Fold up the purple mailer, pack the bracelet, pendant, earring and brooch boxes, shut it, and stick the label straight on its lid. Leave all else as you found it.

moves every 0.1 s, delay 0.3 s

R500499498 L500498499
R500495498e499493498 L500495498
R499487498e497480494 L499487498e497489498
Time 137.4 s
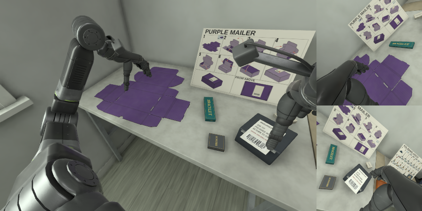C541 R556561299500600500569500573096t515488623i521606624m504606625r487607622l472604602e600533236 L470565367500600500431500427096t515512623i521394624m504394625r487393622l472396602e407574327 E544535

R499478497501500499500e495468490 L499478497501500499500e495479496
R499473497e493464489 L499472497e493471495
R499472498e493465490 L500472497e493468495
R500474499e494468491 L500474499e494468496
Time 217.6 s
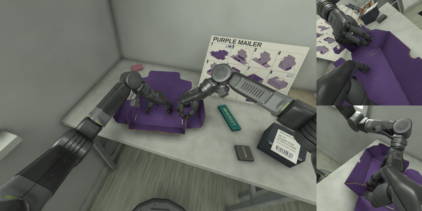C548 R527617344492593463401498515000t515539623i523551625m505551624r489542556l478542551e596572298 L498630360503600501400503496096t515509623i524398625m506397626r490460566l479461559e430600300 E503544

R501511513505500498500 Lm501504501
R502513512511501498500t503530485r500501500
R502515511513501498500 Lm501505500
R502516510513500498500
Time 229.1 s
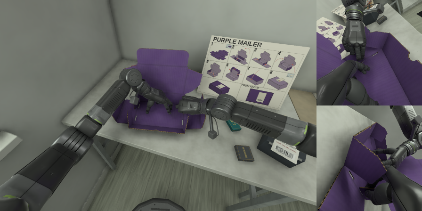C548 R529626360502578562401494511000t512541624i517553625m507553624r490543556l478542551e612577282 L498627359502600500400502497095t515508624i524398625m506399626r490460566l479461559e430599301 E503544

hold
L500500500
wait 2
L500498499t500499500i500499500m500501500
L500490499t500494500i500504500m500506500
L500481499500501500500t500488500i500510500m500512500
L500471499t500488500m500512500
L499465498501501500500t500489500i500505498m500512500
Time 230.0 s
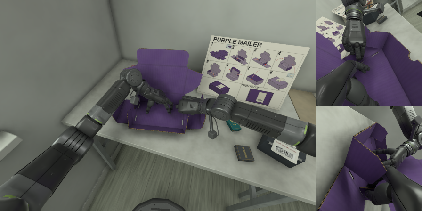C548 R529626360502578562401494511000t512541624i517553625m506553624r490543556l478542551e612577282 L498627359502600500400502497094t515507624i524398626m506399625r490460566l479461559e430598301 E503544

L494463495503501499500t499488500i500507499m500512500
L486466491506502497500t500487500i500511500m500512500
Rt512535481i502482491 L474474485510502496500t500489500i500512500m500512500
L464483480513503495500t500491500i500512500m500512500
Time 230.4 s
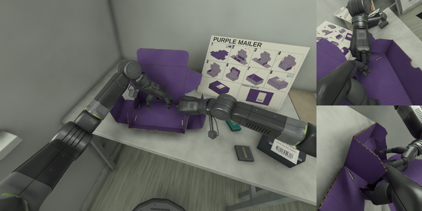C548 R529626360502578562401494510000t512541624i517553625m506553624r490543556l478542551e612577282 L498615359502600501400502498066t515492625i524409625m506415625r490460566l479461559e429594304 E503544

Ri501483492 L459488478515503494500t500491500i500512500m500505500
Ri500485493m498484491 L458491478516503493500t500497500i500510500m500504500
L458492478516504493500t500497500i500505500
Ri497488495 L459493478516504494500t500497499m500503499
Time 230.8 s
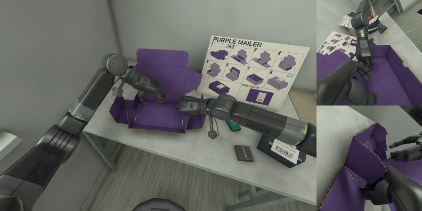C548 R529626361502578563401494511000t513541624i521553625m507553624r490543556l478542551e612577282 L487605353508598517400508502037t515479625i524424625m506430625r490460566l479461559e414598296 E503544

Ri494493497m499485492 L462494480515503494500t501490498i500503499m500505499r500499498l500500499
Ri494491496 L466496482513503495500t500498500i500501500m500501500r499500500l500500501
Ri496486494m500485492 L478506489508502497500t500502500m500499500r500500501l500500501
Rt510533482i496485493m501486493 L491514497504501499500t499504501m500498501
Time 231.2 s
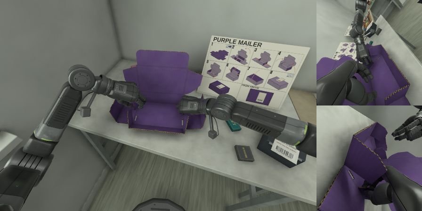C548 R529626361502578562401494511000t515541624i525553625m506553624r490543556l478542551e612577282 L470601345518590539402516510026t515474624i524432625m506433625r490460566l479461559e397603279 E503544

L499512500
Ri497484493m503488494 L500504501m500499500
Ri498483492m502486493
Ri497484493m500485492
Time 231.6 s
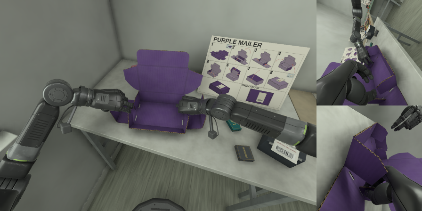C548 R529626361502578562401495510000t514542624i522554625m503554625r490543556l478542551e612577282 L463604342523584548403519514026t515473624i524432625m506433625r490460566l479461560e392605270 E503544

Ri494487495m497482489
Ri494488494m495481488 L501500499
Ri496485493m497482489 L502506503500498499500
Rm499484491 L503514507500497498500
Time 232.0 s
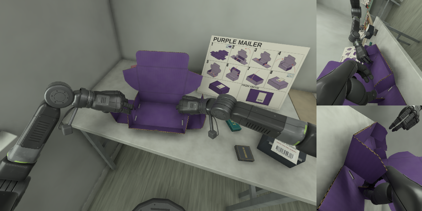C548 R529626361502578562401494511000t516542624i526553625m509554625r490543556l478542551e612577282 L462605342523585548403519514026t515474625i524432625m506433625r490460566l479461560e392605269 E503544

L504518509500497498500
L504516509500498499500
Ri495486494m500485492 L505515508
L504514508
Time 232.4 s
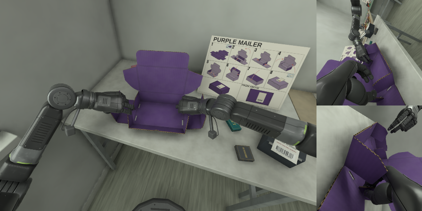C548 R529626361502578562401494511000t515542624i525553625m505554625r490543556l478542551e612577282 L463609344523584549403520511026t515474625i524432625m506432625r490460566l479461560e394608268 E503544

L503509505
Ri496484493m499484491
hold
hold
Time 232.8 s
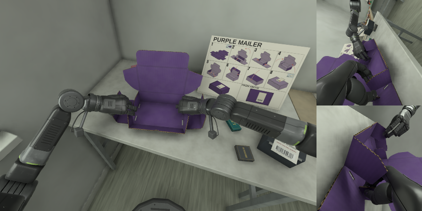C548 R529626361502578562401494511000t515542624i524554625m506554625r490543556l478542551e612577282 L465615347523584549403521510026t515474625i524432625m506432625r490460566l479461560e396610269 E503544

Lt500494500i500505500m500504500
hold
Lt500495500i500505500m500504500
Lt500495500i500505500m500504500
Lt500495500i500505500m500504500
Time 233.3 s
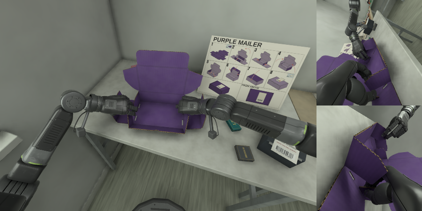C548 R529626361502578562401495510000t515542624i523554626m505554625r490543556l478542551e612577282 L465615347523584549403521510021t515471625i524435626m506435625r490460566l479461560e396610269 E503544

Lt500495500i500506500m500505500
Lt500495500i500506500m500505500
Lt500495500i500506500m500505500
Ri497483492m500485491 Lt500495500i500506500m500505500
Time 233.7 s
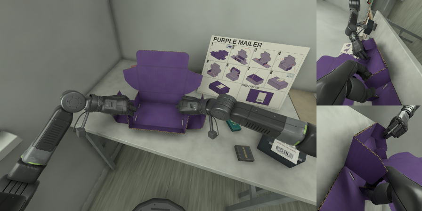C548 R529626361502578562401495510000t515542624i523554626m505554625r490543556l478542551e612577282 L465615347523584549403521510009t515464625i524441626m506440625r490460566l479461560e396610268 E503544

Lt500500499i500501499m500505500
Lt500493498i499506498m500501499
Ri494487494m501487493 Lt502479492i497511495m500506496r500500498l500500498
Lt504467485i495517493m499511493r500500497l501500497
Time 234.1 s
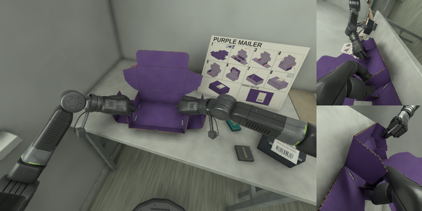C548 R529626361502578562401495510000t515542624i526553625m504553625r490543556l478542551e612577282 L465615347523584549403521510001t515461625i525445627m506446625r490460566l479461560e396610269 E503544

Ri493486493 Lt504465482i494520491m499514492
L500500502496499500500i495521491r500500497l501499497
Rt509533482i495483492 L501501508489499501500r500500497
L501501513484499501500r500500497l500500498
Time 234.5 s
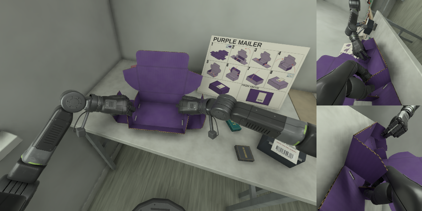C548 R529626361502578562401494511000t515542624i525553625m503554625r490543556l478542551e612577282 L465615347523584549403521510000t515458624i522446626m506447624r490460564l479461558e396610268 E503544

Ri498482491 L501502514481499502500t505465481r500500497l500500498
L501504514481499502500
L501505513481499503500i494520490r500499497l500499498
Rt508533482i495484492 L502507513481499503500
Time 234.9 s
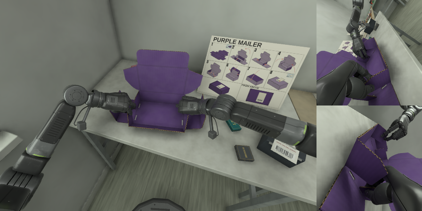C548 R529626361502578562401495510000t514542624i520554625m502554625r490543556l478542551e612577282 L465616351522591534402521505000t515459625i525447626m501448624r491460560l479460555e400606278 E503544

L502508513481500503500
Ri497482492 L502509512481500502500t505466482i496521490m504514492r499499499l500499498
Ri502480491 L502510511481500502500
R502503500 L501511511482500503500
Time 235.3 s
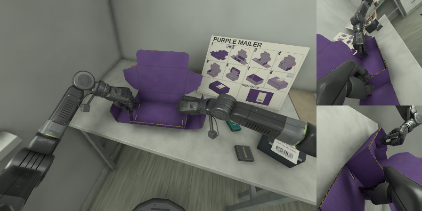C548 R529626361502578562401495511000t514542624i519554625m502554625r490543556l478542551e612577282 L465619355518598508402518498000t514459624i522447626m501448624r491459557l479459553e406600290 E503544

Rt507533483i495484492 L501513510482500503500t504466482r500499499
L501511507485500502500
Rt507532483i498482491m503485492 L500507503492500502500
Ri501480490
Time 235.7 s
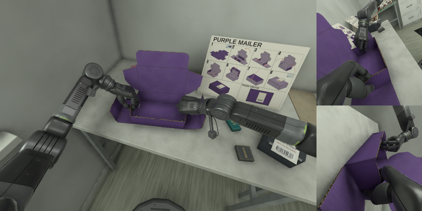C548 R529626361502578562401494511000t515542624i524553625m502554625r490543556l478542551e612577282 L466622359515597480401514494000t515459624i524447626m503447624r490458557l478458551e416594300 E503544

hold
hold
Rt505526487i498485493m504487493 Lt505466481i495520491m502513492r500499500
Rt501511496i498495498m502496498
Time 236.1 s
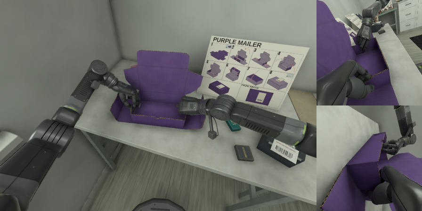C548 R529626361503578562401495511000t514542624i521554625m501554625r490543556l478542551e612577283 L466622361514595472401513493000t514459624i524447626m503447624r490458555l478458551e418591303 E503544

Rt499500500i498501500m500501500
Rt500500499i498502500m499502500 Lt504467482m496515491
Rt501499500i499502500m499502500
Rt501499500i499502500m499502500
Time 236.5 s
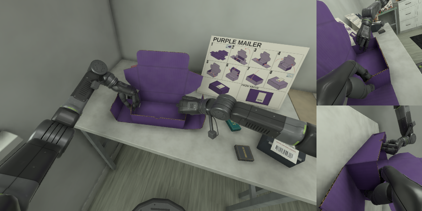C548 R529626361503578562401495511000t514541624i524554625m501554625r490543556l478542551e612577283 L466622361514595472401513493000t516458624i525446626m509447624r490458555l478458550e418591303 E503544

Rt501493500i500505500m500505500r500499502l500499501
Rt501488500i500511500m501511500r500496504l501497503
Rt501489500i501510500m504511500r500499505l500499504
Rt500493500i501506500m504506500r500499503l501499503
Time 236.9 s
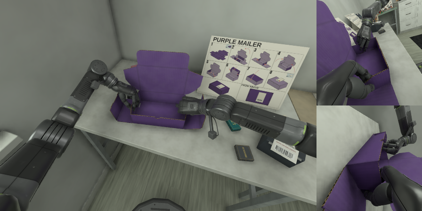C548 R529627361503579562401495511003t514539624i522557625m500557625r490543556l478542551e612577283 L466622361514595472401513493000t515458624i525446627m505447624r490458555l478458550e418591303 E503544

Rm503501500r500501504l501500505
Rm503499500r500501504
Rr500501503l500500504
Rr500500502
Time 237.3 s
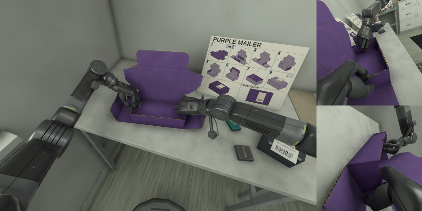C548 R529627361503579562401495511025t515527624i523567625m504568625r490541561l478540555e612577283 L466622361514595472401513493000t515458624i524446627m505446624r490458555l478458550e418591303 E503544

Rr500499501
Rr500499501
R499499500
R499493496
R499487490
R500482486
